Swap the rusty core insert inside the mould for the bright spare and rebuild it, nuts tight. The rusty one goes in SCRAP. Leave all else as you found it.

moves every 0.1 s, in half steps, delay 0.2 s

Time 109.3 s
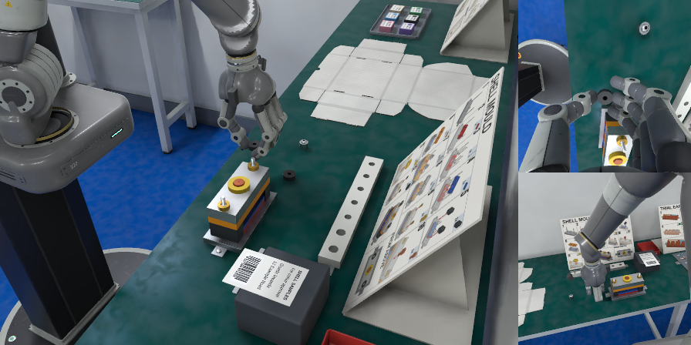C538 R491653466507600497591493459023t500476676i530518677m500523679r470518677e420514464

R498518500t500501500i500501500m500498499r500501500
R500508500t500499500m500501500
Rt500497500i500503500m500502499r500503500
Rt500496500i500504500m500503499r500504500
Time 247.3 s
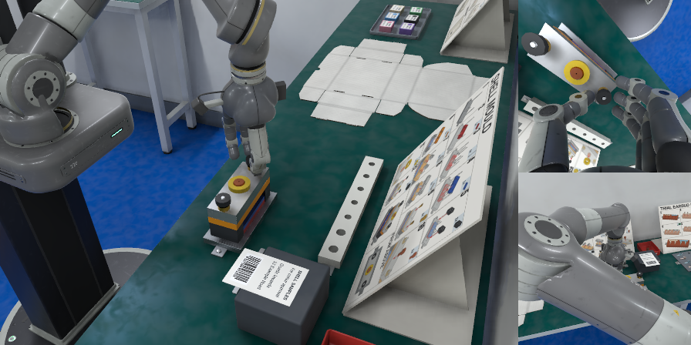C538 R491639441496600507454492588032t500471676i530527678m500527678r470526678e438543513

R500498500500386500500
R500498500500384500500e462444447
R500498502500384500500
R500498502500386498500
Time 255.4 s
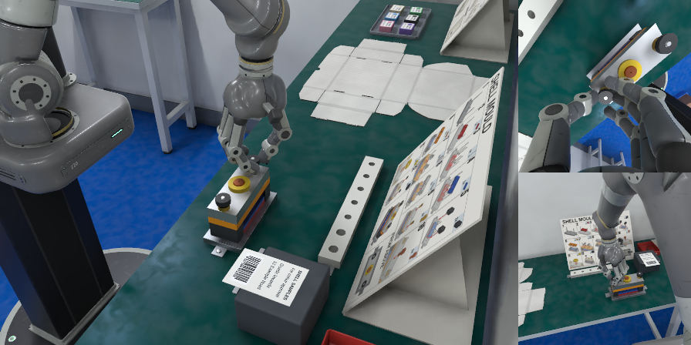C538 R492639441492600499401492489021t500478676i530508675m500523679r470510675e422516476

R496500500500598502500i500501500r500501500
R496502500500574500500
R496502500500560500500e513518544
R496502502500558502500t500514495i500499500e529542583
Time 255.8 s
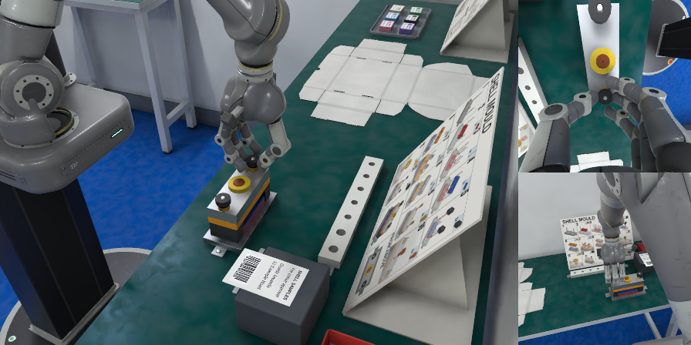C538 R492639441494600505422492562022t500477676i530509675m500522679r470511675e424518481

R496502502500554502500e537560603
R496502502500550500500t500515495m500482494r500499500e539568601
R496502502500548500500e543578593
R498500502500546500500e545588587
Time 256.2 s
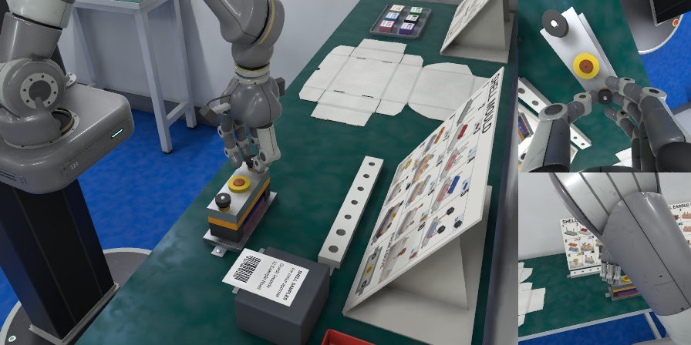C538 R491639440496600507454492588021t500478676i530509675m500522679r470511675e431529500

R498500502502546500500e546600581
R498500502502538500500t500513495i500501500m500483494r500501500e540588559
R500500504500520500500t500512496m500484494
Rt500511497r500502501
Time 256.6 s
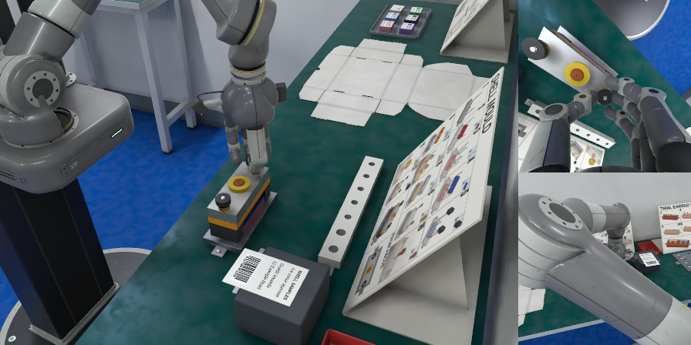C538 R491639440499600508486492599021t500478676i530508675m500522679r470511675e440548517

Rr500501501
Rt500512496
Rt500507498m500491497
Rt500501500m500499500
Rt500499500i500501500m500501500r500501499
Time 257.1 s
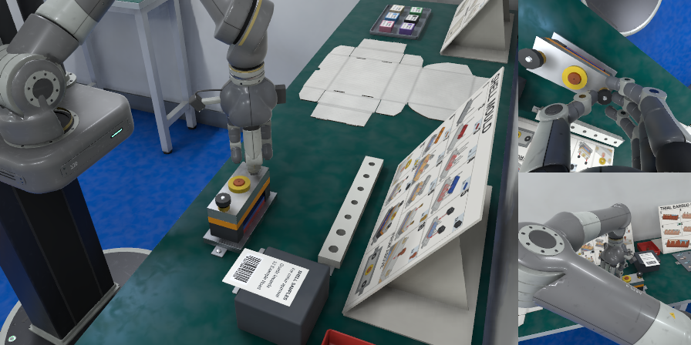C538 R491639441499600507491492599024t500475677i530509675m500523679r470512676e440550518

Rt500498500i500503500m500503500r500503500
R500502502t500497499i500505500m500504500r500504500
Rt500496499i500510501m500505500r500508501
Rt500496499i500511502m500501499r500508501
Ri500510502r500508501
Rt500501500r500505502
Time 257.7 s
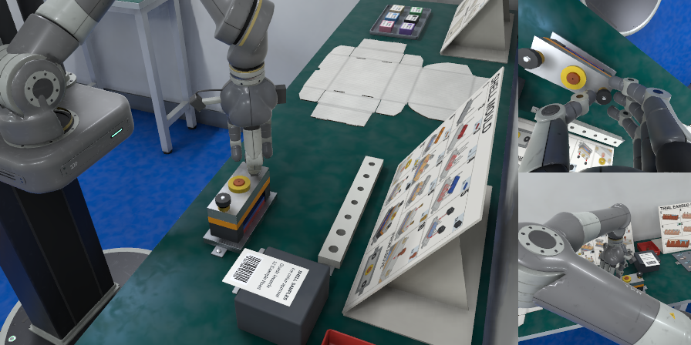C538 R491639441499600508491492599032t500471676i530518676m500527678r470520676e440550518

Ri500504501r500503501
R500500498500480500500r500502501
R500500500500438500500
R500498500500408500500
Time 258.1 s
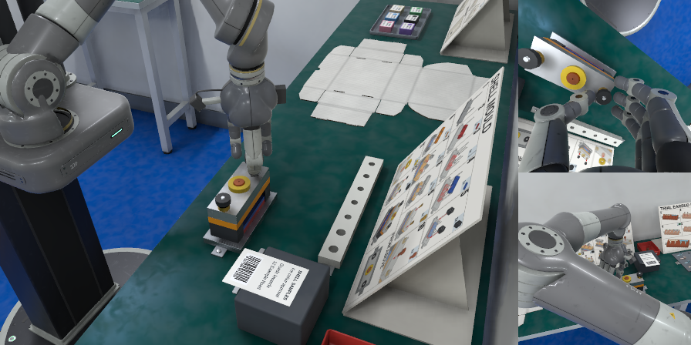C538 R491639441499600508485492599030t500472676i530525678m500526678r470525678e440549517

R500498500500398500500
R502500500500396500500
R502500500500396500500
R500498500500416500500t500505500i500496500m500496500r500495500
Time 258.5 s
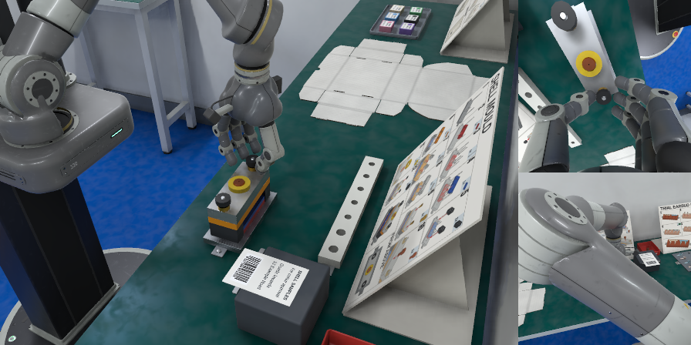C538 R491639441494600505422492562030t500472676i530525678m500526678r470525678e435537508

R500498500500460500500
Rt500506500i500496500m500496500r500495500
Rt500500499i500496500m500499500r500495500
Ri500496500m500501500
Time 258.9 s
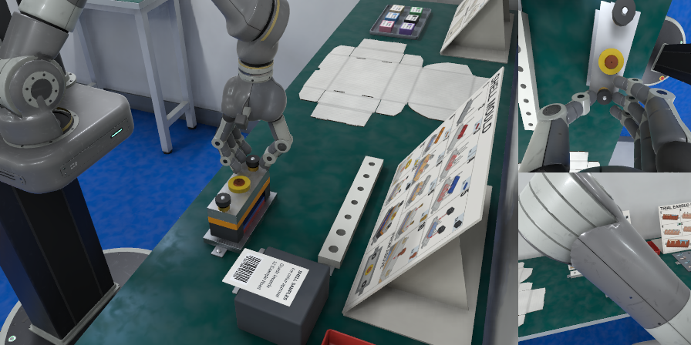C538 R491639441492600503404492527025t500475676i530522678m500523678r470521678e432532503

R498500500500500500500t500508497i500498499m500497499r500498499
Rt500524491i500492497m500489497r500491496
Rt500537482i500485493m500481493r500484492
R498500502500520500500t500539478i500483493m500478491r500483492e500504506
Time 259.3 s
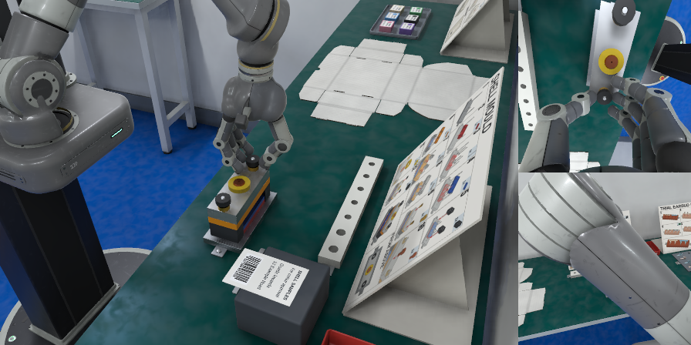C538 R491639441492600503404492528023t500477675i530517677m500523678r470516677e432532503

R494498502500562500500t500536481i500489496m500476491r500489496
R490498502500594500500t500531484i500497500r500497500
R490498502500606500500t500528486i500502501m500476491r500502502
R490498504500606500500t500525488i500504502m500477492r500504502
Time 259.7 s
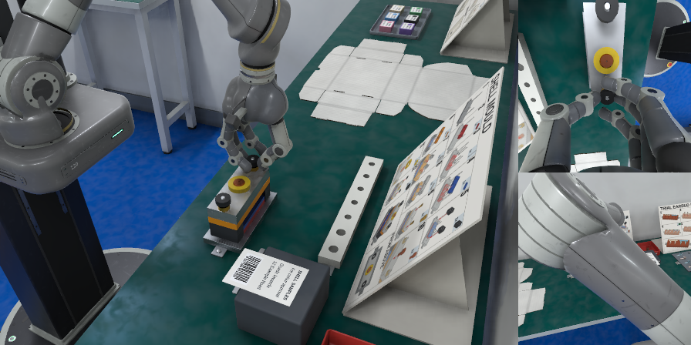C538 R492640440494600505423492563020t500482674i530502671m500525678r470500670e436537508

R490498506502606500500t500522490i500505502m500479493r500505502
R492498506502586500500t500520492i500504502m500480494r500504502e515548534
R494498506502546500500t500519492i500504502m500481494r500503502e505522518
Rt500519492m500481494r500502501
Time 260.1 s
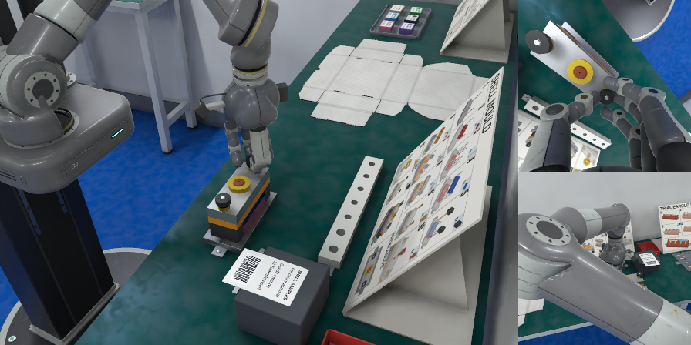C538 R492639440499600508485492599021t500481675i530507673m500525679r470505673e441550517

Rt500518493m500482494r500502501
Rt500517493i500502500m500483494r500502500
Rt500510496i500501500m500491497r500501500
Rt500501500i500499500m500499500r500499500
Rt500499500i500501500m500501500r500501500
R494500506t500499499i500502500m500503500r500502500
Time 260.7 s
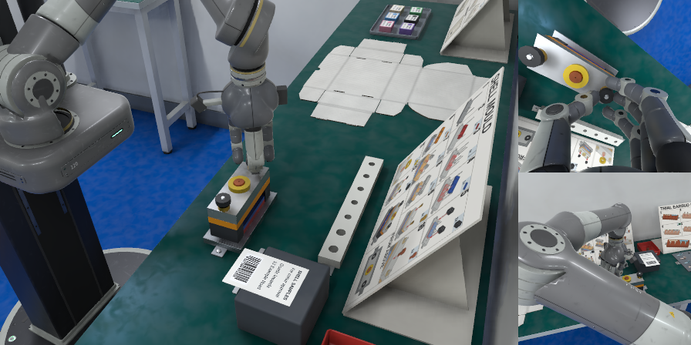C538 R492639440500600508490492599022t500479675i530510674m500525679r470507674e441550517

Rt500498499i500504500m500505500r500504500
Rt500495499i500511501m500507499r500512501
Rt500493500i500514503m500504500r500516503
Rt500493500i500513503m500500499r500515503
